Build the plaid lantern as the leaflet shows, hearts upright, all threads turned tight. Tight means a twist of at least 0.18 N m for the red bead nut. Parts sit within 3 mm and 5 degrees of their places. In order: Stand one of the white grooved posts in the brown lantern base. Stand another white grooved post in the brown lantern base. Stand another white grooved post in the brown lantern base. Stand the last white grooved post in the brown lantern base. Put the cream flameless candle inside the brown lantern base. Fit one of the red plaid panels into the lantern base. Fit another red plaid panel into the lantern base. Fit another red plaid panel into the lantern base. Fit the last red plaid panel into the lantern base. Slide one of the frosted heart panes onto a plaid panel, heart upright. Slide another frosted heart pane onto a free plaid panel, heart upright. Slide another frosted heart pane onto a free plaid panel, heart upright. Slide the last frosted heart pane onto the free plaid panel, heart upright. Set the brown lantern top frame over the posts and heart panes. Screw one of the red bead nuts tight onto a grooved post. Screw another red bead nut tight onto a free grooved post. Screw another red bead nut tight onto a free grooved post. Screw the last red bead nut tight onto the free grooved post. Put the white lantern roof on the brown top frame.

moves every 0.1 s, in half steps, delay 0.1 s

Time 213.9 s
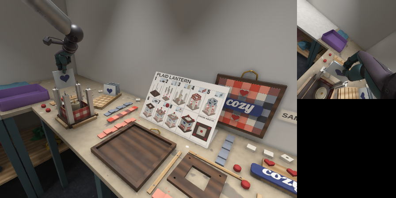C524 R387547438488599507420486558000t515540624i523553625m507553625r490543556l478541551e380443366

R508502502495504503500
R507502503493502504500
R505502504
hold
hold
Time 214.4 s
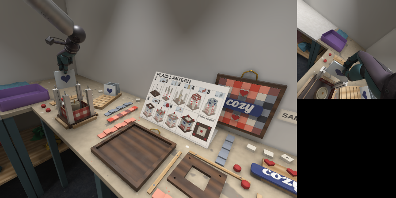C524 R388548439486599504422486561000t515540624i523553625m507553625r490543556l478541551e381444368

R501498497501498502500
hold
hold
R501498497500500500500
hold
hold
